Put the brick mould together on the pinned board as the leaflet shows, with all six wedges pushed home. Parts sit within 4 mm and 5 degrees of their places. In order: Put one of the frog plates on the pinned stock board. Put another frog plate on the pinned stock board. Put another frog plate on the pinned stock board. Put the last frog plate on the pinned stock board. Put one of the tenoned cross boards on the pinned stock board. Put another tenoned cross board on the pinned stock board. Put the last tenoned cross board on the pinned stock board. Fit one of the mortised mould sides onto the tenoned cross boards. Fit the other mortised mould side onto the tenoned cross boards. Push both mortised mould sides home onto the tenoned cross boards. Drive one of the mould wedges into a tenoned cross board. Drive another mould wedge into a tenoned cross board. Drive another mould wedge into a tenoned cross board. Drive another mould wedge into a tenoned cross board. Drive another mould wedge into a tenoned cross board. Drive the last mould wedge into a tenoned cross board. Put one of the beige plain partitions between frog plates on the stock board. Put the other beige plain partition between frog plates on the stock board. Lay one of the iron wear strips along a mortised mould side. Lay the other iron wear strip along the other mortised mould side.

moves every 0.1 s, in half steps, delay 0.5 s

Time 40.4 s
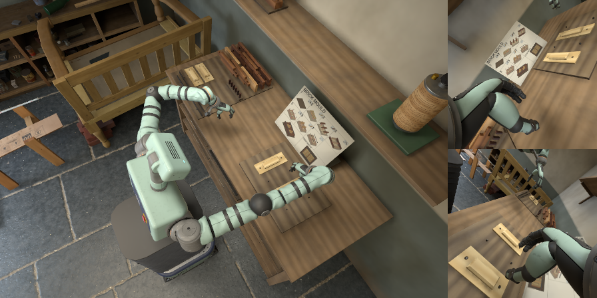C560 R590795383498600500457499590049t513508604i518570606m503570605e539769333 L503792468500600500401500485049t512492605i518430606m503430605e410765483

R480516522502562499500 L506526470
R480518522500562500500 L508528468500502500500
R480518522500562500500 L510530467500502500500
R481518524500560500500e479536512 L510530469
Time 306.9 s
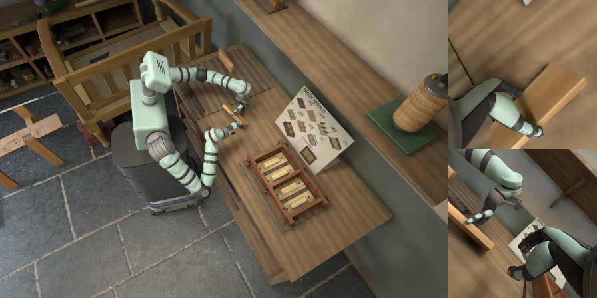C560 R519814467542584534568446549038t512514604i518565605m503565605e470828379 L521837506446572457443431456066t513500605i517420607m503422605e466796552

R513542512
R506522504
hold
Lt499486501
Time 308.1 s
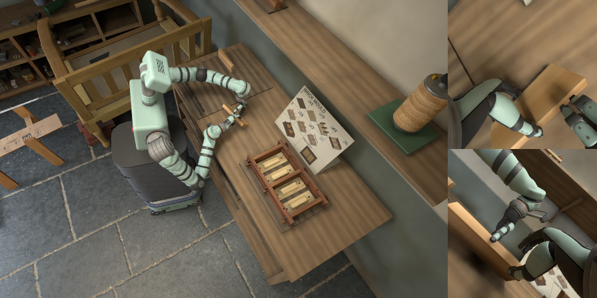C560 R520828488556570545556429542038t512514604i518565605m503565605e463837390 L521837506446572457443431456066t512500605i517420607m503422605e466796552

R510510509
R507508508
hold
R500500500
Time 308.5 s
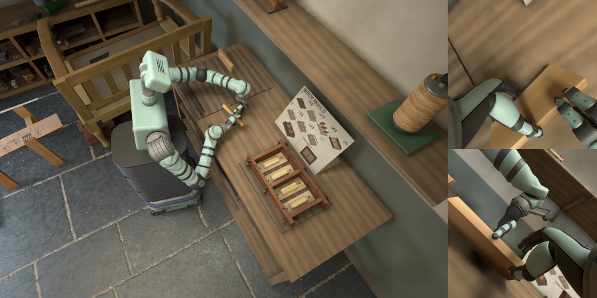C560 R523831489556570545556428542038t512514604i518565605m503565605e463837392 L521837506446572457443431456066t512500605i517420607m503422605e466796552

Lt501486501
hold
Rt500503500i500498500m500497500
Rt500505500i500495500m500495500
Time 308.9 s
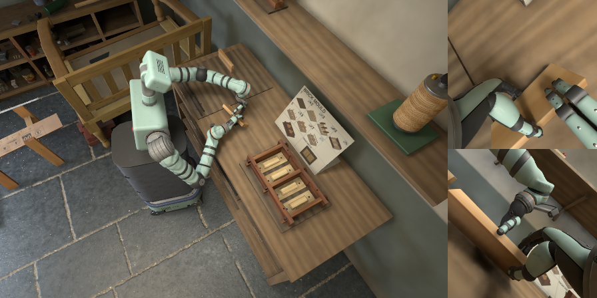C560 R525833491556570545556428542038t512514604i518565605m503565605e463837393 L521837506446572457443431456066t512500605i517420607m503422605e466796552

Rm500495500
Rt500504500i500495500m500495500
Rt500504500i500495500m500495500
Rm500495500
Rt500503500i500495500m500495500
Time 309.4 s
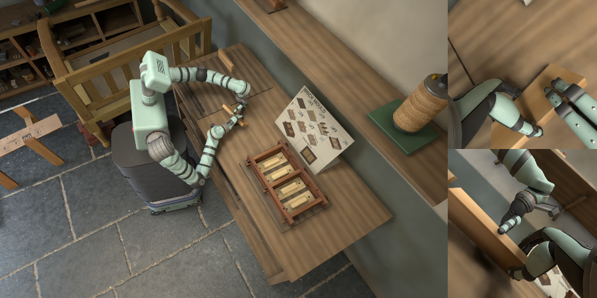C560 R525834491556570545556428542036t512515604i518564605m503564605e463837393 L521837506446572457443431456066t513500605i517420607m503422605e466796552

Rt500503500i500495500m500495500
Rt500503500i500495500m500495500
Rt500504500i500495500m500494500
Rt501500500i500499500m500499500
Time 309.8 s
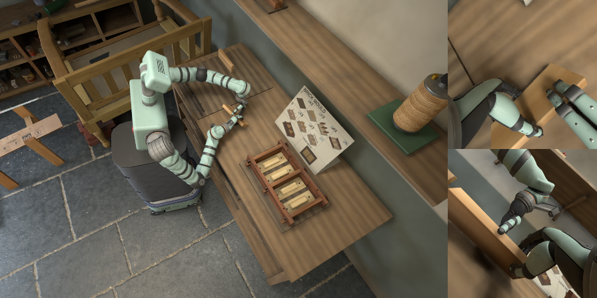C560 R525834491556570545556428542025t512520604i518558605m503557605e463837393 L521837506446572457443431456066t513500605i517420607m503422605e466796552

Rt501508498i499495498m500497498
Rt502517495i499491496m501495497
Rt502522492i499487495m501493496
Ri500488496
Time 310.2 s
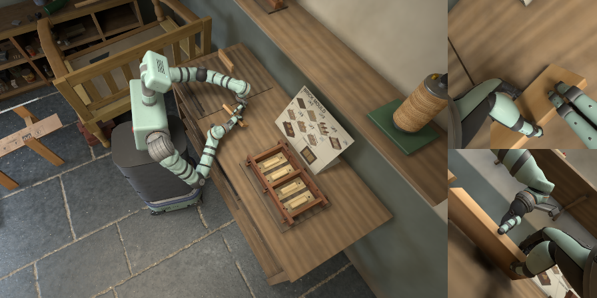C560 R525834491556570545556428542018t513522604i518553605m503552606e463837393 L521837506446572457443431456066t513500605i517420607m503422605e466796552

Rt502521493i500487496m500493497
Rm500492497
Ri499487495
hold
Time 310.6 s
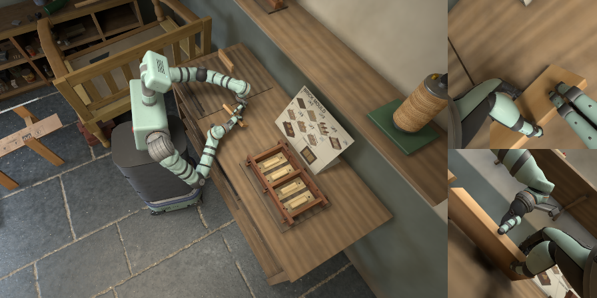C560 R525834491556570545556428542015t513523604i517551605m503551605e463837393 L521837506446572457443431456066t513500605i518420607m503422605e466796552

Lt500489501i499504501m501505500
Lt500496500i500501500m500502500
Lt500501500i500499500m500499500
Lt500502500i500499500m500499500
Li500499500m500499500
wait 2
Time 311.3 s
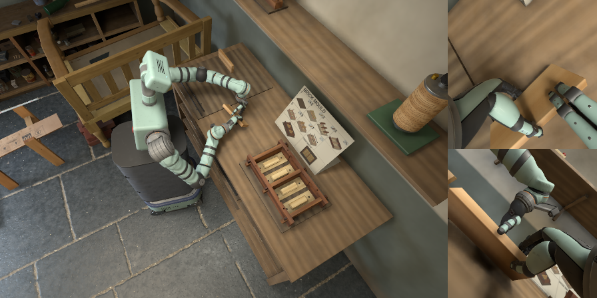C560 R525834491556570545556428542014t513524604i518551605m504551605e463837393 L521837506446572457443431456067t513500605i517420607m504422606e466796552

hold
hold
hold
L499494503i500501500
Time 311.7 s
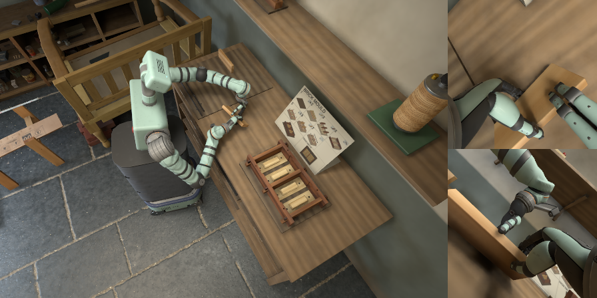C560 R525834491556570545556428542014t512524604i518551605m504552605e463837393 L521837507446572457443431456071t513502605i517418607m503419606e466796552

L510480509i500503501
L522464520i500503501
L525452529503500497500t500502500i501500500m500496500
L522444539506502492500t500503500i500497499m500495500
L509438554510504486500i500495499
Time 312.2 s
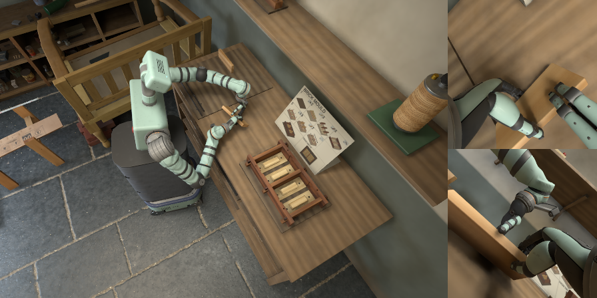C560 R525834491556570545556428542014t512524604i518551605m504552605e463837393 L521837507446572457443431456071t513502605i517419607m503419606e466796552

L495434563514506480500t500502499i500494498
L488432568515506476500e476480553
L488436568515506476500
L488442562514506480500t500501500i500496499
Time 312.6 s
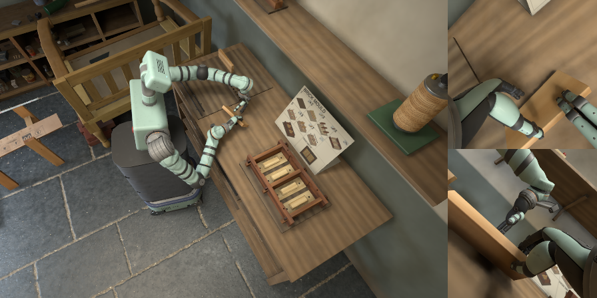C560 R525834491556570544556428542014t512524604i518551605m504552605e463837393 L526829512447574458442433455071t513503605i518422607m503418606e468789553

L489448553513504483500
Rt504521493 L491460539510504486500
R497496499 L493470528507504489500
L496482514504502494500
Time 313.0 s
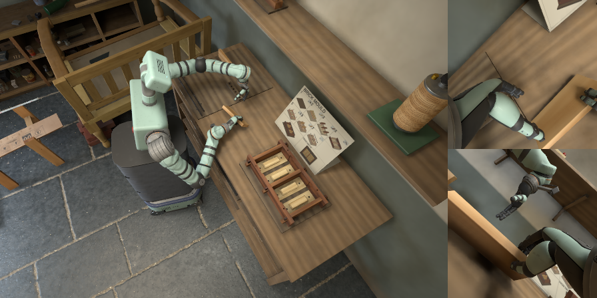C560 R525834491556570545556428542014t512524604i518551605m504552605e463837393 L526816526458585468430448451076t513505604i518419607m503415606e463783565

hold
hold
L497498499
R499496498 L496498506t500498500m500502500
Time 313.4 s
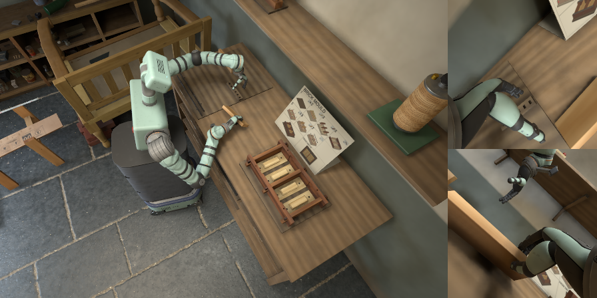C560 R525834491556570544556428542014t512524604i518551605m504552605e463837393 L525807537469592477422461450079t513506604i518415606m503415606e458780572

R504494499495498504500 L490500531503500497500t500492500i500506500m500508500
R511494500488496508500 L484502563506502492500t500489500i500510500m500511500e469522526
R514492504484496514500 L478506593507502489500t500489500i500509500m500511500e452528538
R515490505482498521500 L473508611507502489500t500490500i500509500m500512500e441530542
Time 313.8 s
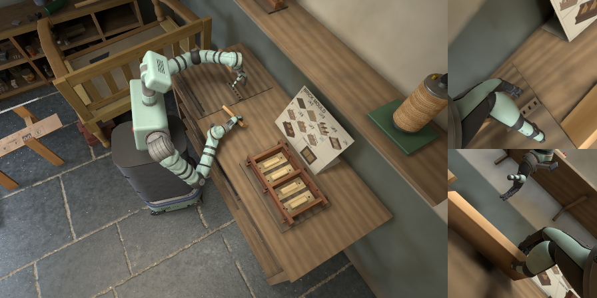C560 R525834491556570544556428542014t513524604i518551605m504552605e463837393 L525805539470593478422463450079t513506605i518415606m503415606e458779572

R516490509480500526500 L472508618509502488500t500489500i500510500m500512500e438528541
R517490511478500527500e557458531 L470508619509504488500t500496500i500509500m500505500e437524537
R515490512476500528500 L472510618509504488500t500497499i500508499m500505499e439522530
R515488514476500530500 L471508616511502488500t500497500e441520525
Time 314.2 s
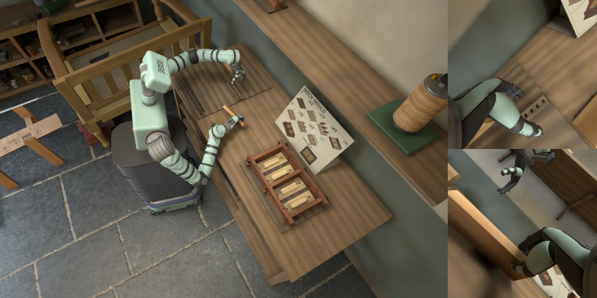C560 R527833491551576540559435549014t513524604i518551605m504551605e470833393 L522807552475595481420469450059t513496605i518424606m503425606e450783579

R515490512478500529500 L471508616511502488500m500502500
R515492512481500526500 L471508616511504488500t500497500i500503500m500501500
R514494510483500523500 L471508616511504488500t500499500i501500500
R512496509484500521500 L473508611509502488500t500499500
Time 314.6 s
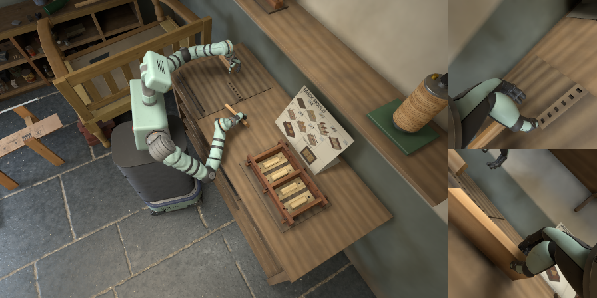C560 R531833493534591526570458558014t513524604i518551605m504551605e481825400 L516809579483598487416479450042t513489605i517434606m503434605e436788587

R509496507487500517500 L476508600509502488500i500499500
R508496504488500515500 L479506586507502491500
R505496502491500512500 L483504565506502494500
R505496502494500508500 L486500545504502494500
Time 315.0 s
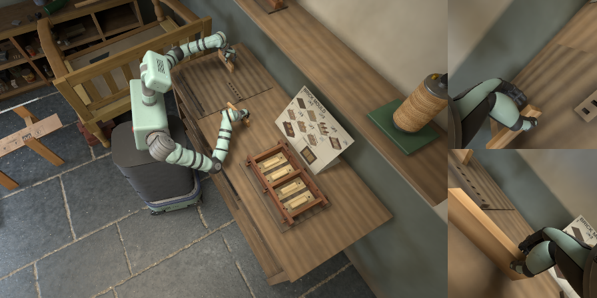C560 R534832496514598511576482563014t513524604i518551605m504551605e488817409 L510812605492600494413490451036t513485605i518438605m503436605e424791592

L492498524503500497500
hold
R497496497500500500500
hold
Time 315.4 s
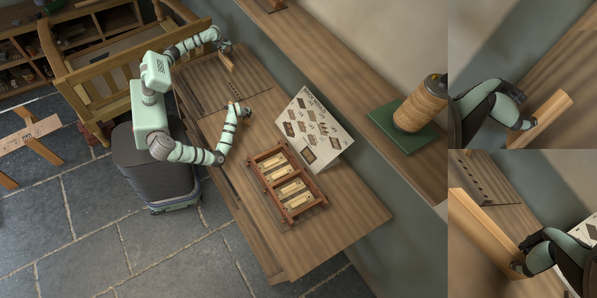C560 R535832497503600502577497564014t513524604i518551605m504551605e492812415 L506814625499600499412498453036t513485605i518437605m503437605e419791593

hold
hold
hold
hold
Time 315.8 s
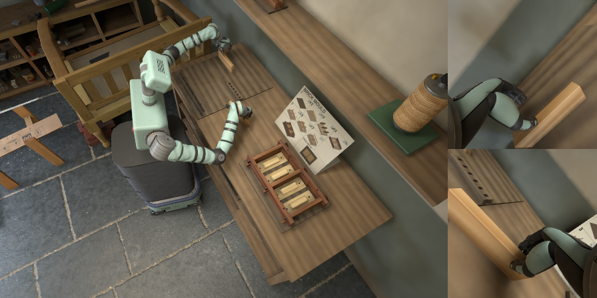C560 R536832498501600501577499564014t513524604i518551605m504551605e492811416 L505815629500600500412500453036t513485605i518437605m503437605e418791593

R499498496 L498494494
hold
R499496496
L499496496
R499496498
Rt502517495i499491497m500495498
Rt500506499i500497499m500498499
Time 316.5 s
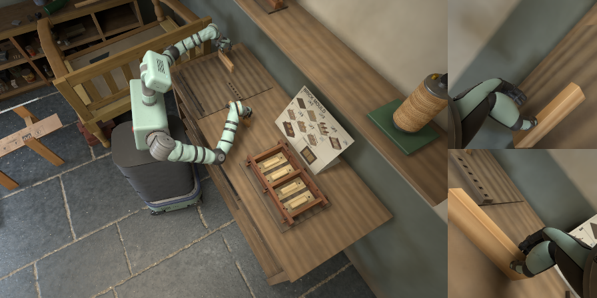C560 R536832497501600501577499564014t513524604i518551605m504551605e492811416 L506814628500600500412500453036t513485605i518437605m503437605e418791593

Rt500499500i500501500m500501500
Rt500499500i500501500m500501500
Rt500498500i500502500m500502500
Rt500498500i500502500m500502500
Rt500495500i500506500m500507500
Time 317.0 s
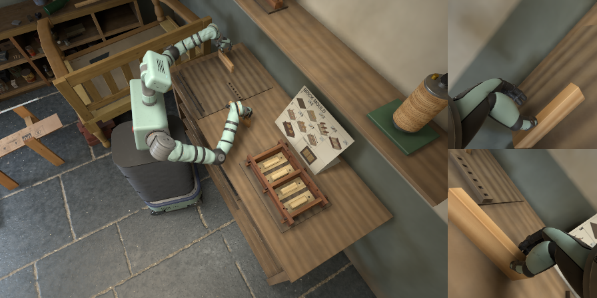C560 R536832497501600501577499564015t513523604i518551605m504551605e492811416 L506815628500600500412500453036t513485605i518437605m503437605e418791593

Rt500492500i500510500m500510500
Rt500495500
Ri499505500
Ri499502500
